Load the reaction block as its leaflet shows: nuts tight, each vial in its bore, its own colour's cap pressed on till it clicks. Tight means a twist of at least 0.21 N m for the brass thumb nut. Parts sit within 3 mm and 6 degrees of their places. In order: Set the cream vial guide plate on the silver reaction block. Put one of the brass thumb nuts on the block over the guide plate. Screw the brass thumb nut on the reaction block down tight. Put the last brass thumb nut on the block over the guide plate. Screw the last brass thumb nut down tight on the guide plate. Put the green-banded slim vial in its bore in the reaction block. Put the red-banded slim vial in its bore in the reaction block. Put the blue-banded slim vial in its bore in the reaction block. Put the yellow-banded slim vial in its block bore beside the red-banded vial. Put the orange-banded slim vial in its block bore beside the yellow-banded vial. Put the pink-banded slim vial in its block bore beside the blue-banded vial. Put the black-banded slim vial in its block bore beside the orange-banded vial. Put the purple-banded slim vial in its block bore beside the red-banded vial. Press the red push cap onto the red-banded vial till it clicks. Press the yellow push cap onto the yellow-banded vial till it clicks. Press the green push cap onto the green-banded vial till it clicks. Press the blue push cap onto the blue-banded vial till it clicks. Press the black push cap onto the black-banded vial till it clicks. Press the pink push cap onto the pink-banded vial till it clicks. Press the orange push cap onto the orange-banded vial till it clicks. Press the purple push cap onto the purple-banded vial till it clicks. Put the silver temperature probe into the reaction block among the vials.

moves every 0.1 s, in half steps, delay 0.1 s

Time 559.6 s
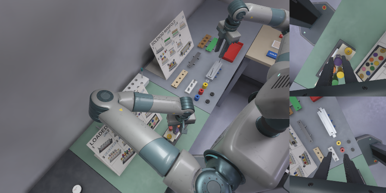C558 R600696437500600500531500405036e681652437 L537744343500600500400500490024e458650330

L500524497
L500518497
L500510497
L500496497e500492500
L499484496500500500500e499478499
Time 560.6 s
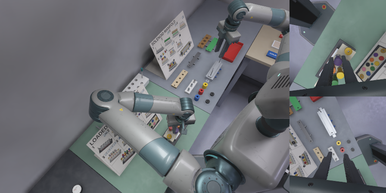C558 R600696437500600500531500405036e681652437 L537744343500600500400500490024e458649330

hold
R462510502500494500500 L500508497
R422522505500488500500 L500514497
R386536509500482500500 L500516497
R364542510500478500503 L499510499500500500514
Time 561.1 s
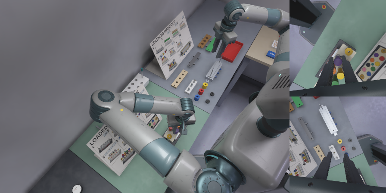C558 R591699438500600500535500406036e672654441 L537745343500600500400500490024e458650330

R357544512501476501500 L500504497500500500504
R356544511501474501496 L500494497
R357542512501476501500 L499468496
R356544511501476501500 L491440494
R354544512501476501500 L463416492
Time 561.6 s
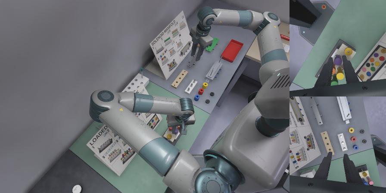C558 R564707442501600499550499413035e645659450 L537742343500600500400500490028e458648330

R355544512501474501500 L432406487e449408412
R355544512501474501500e363522506 L401414482e425414371
R354544512503476503497e364518499 L379426478500500500503e418430346
R354544512503476503500 L367440477e423448333
R353544514503476503500 L361446477500500500500e434460327
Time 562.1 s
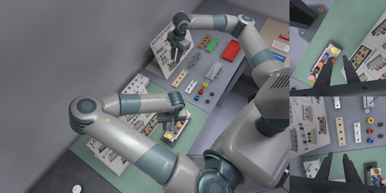C558 R535717444501600499563499423032e618663452 L518727340500600501400500490031e445633307

R355544515501476501500 L361448474
R355544515501474501500 L364448468
R356544516503476503500 L364446460
R357542515503476503503 L366446451500500500505
R363540515503476503500 L369446443e488494335
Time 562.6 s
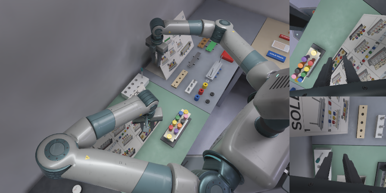C558 R507726447501600499575499434034e592666446 L492717334500600501400500490037e436629273

R376536513503478503496 L373446435
R412526510503484503500 L380448428
R452514506 L384446421
L390446415
R497498503 L393446413e525518368
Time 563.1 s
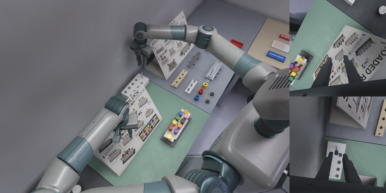C558 R490731449501600500581499442030e575667439 L467707321501600501400501490036e437631241

L394448408e529520378
L395450407
L404454415
L417460428
L446472450
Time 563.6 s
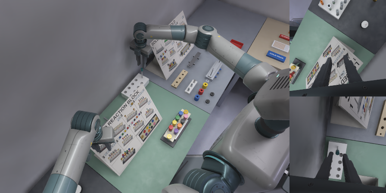C558 R490731449500600500582500442030e575667439 L447698304501600501400501490036e443636218

hold
hold
hold
hold
hold
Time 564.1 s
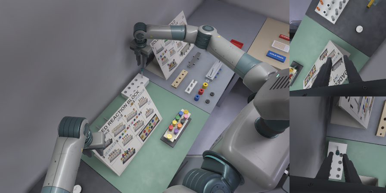C558 R490731449500600500582500442030e575667439 L444696300500600501400501490036e444637215

hold
hold
R504498501 L504496501
R506498503 L506496506
hold
hold
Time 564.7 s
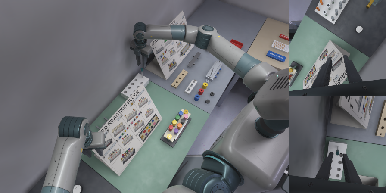C558 R490731449500600500582500442030e575667440 L444696301500600500400500490036e444636216

hold
hold
R503522500 L504498499
R503546500
R503564500
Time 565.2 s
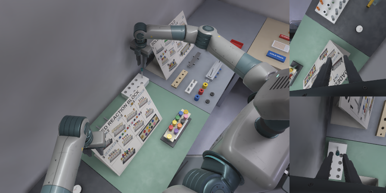C558 R490733449500600500582500442030e575668439 L444696301500600500400500490036e444636216

R503564500
R503546500
hold
hold
R504502499500500500470
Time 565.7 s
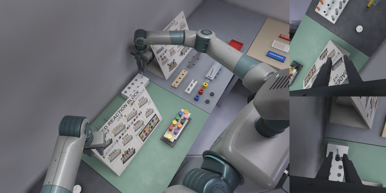C558 R490742450500600500582500442030e575673439 L444696301500600500400500490036e444636216

hold
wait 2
R503494500
R503466500
R503432500
R503392500
